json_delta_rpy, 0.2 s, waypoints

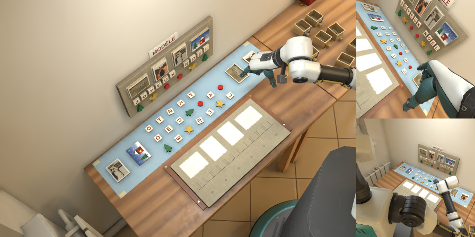R 428 -349 139, 0 0 -100, 100 -1 0, 72, tips 15 -12 123, 15 105 124, 6 44 74, -10 40 66, -21 39 60. Base. Camera 289 425 1298, 26 -40 -88, -91 -40 -8

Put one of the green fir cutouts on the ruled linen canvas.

{"arm": {"position": {"x": 0.1, "y": -1.0, "z": -0.4}, "rotation": {"roll": 0.1, "pitch": 0.0, "yaw": 0.0}, "thumb": {"thumb_x": -0.2, "thumb_y": 0.3, "thumb_z": 0.1}, "index": {"index_x": 0.2, "index_y": 0.1, "index_z": 0.4}, "middle": {"middle_x": 0.0, "middle_y": 0.0, "middle_z": -0.1}, "ring": {"ring_x": -0.1, "ring_y": -0.5, "ring_z": 0.8}, "little": {"little_x": 0.2, "little_y": -0.2, "little_z": 0.5}}, "base": {"forward": -4.3, "left": -8.1, "turn_left": 7.2}}
